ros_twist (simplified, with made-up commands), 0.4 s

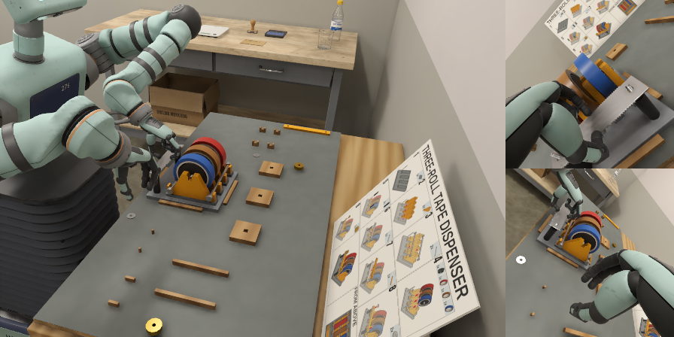R 511 -252 173, 0 0 -100, 32 95 0, 31, tips 12 18 104, 20 61 105, 5 61 105. L 447 -2 84, 17 -5 -98, -98 -1 -17, 16, tips 13 -19 91, 15 -56 93, 5 -38 52. Base. Camera 853 -789 621, -18 82 -54, 97 25 5

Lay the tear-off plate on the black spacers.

right_twist: {linear: {x: 0.000, y: 0.000, z: 0.000}, angular: {x: 0.00, y: 0.00, z: 0.00}}
right_gripper: {position: 0.031}
right_thumb: {thumb_x: 0.000, thumb_y: 0.000, thumb_z: 0.000}
right_index: {index_x: 0.000, index_y: 0.000, index_z: 0.000}
right_middle: {middle_x: 0.000, middle_y: 0.000, middle_z: 0.000}
left_twist: {linear: {x: 0.001, y: -0.001, z: -0.008}, angular: {x: 0.00, y: -0.02, z: 0.00}}
left_gripper: {position: 0.001}
left_thumb: {thumb_x: 0.000, thumb_y: 0.000, thumb_z: 0.000}
left_index: {index_x: 0.000, index_y: 0.000, index_z: 0.000}
left_middle: {middle_x: 0.000, middle_y: 0.000, middle_z: 0.000}
cmd_vel: {linear: {x: 0.000, y: 0.000}, angular: {z: 0.000}}
